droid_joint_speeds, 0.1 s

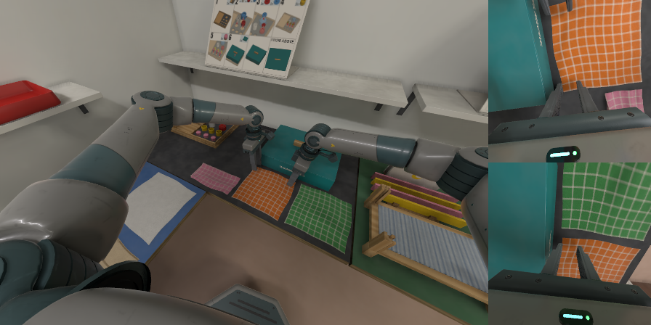R joints 85 21 -100 89 -93 70 -10, 643 -38 793, 3 14 -99, -98 21 0, 36. L joints 89 28 -105 80 -82 69 -52, 683 139 794, -4 -13 -99, -98 22 1, 36. Torso joints 648. Base. Head 18 45. Camera 134 25 1376, 67 22 -71, 31 -95 0

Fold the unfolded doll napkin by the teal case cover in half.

[0.08, -0.01, -0.16, -0.01, 0.08, -0.13, -0.01, 0.72, -0.01, -0.01, 0.00, -0.01, 0.00, -0.01, -0.01, 0.72, -0.009, 0.000, 0.000, 0.00, 0.00, 0.00]
